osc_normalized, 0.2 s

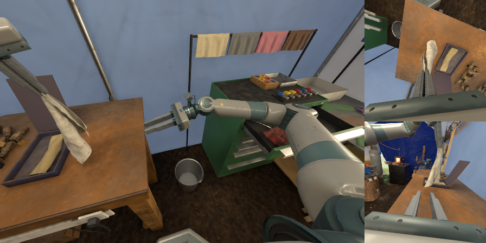R 530 20 222, -1 97 -24, 100 1 0, 30. L 580 306 406, 34 3 -94, -45 88 -14, 3. Base. Head -15 42. Camera 136 -21 593, 71 -19 -67, -26 -97 0

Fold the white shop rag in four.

[-0.013, 0.111, 0.005, 0.090, 0.002, -0.012, 0.53, -0.121, 0.067, 0.089, -0.018, 0.021, -0.055, 0.91, 0.000, 0.000, 0.000, 0.000, 0.000]
